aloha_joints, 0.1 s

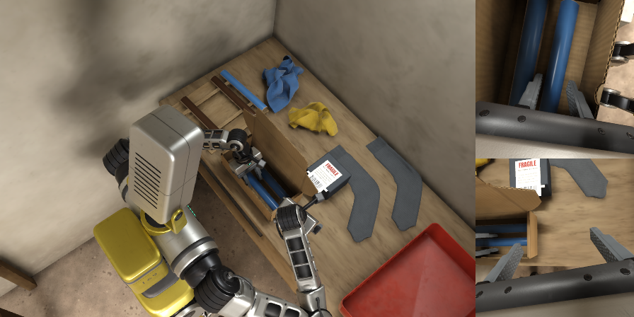R joints 45 45 -41 135 -131 103 52, 413 -168 200, 49 9 -87, 18 -98 -1, 110. L joints 30 29 -44 103 -125 84 -44, 417 75 27, 7 -40 -91, -100 0 -8, 40. Torso joints 433. Base. Camera -59 -423 1493, 29 36 -88, 80 -60 1
[0.522, 0.502, -0.762, 1.800, -2.183, 1.462, -0.772, 0.37, 0.789, 0.777, -0.719, 2.348, -2.288, 1.804, 0.915, 1.00, 0.433, 0.000, 0.000, 0.000]

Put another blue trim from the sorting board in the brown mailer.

[0.559, 0.567, -0.694, 1.902, -2.095, 1.557, -0.738, 0.37, 0.788, 0.777, -0.720, 2.348, -2.290, 1.803, 0.914, 1.00, 0.433, 0.000, 0.000, 0.000]
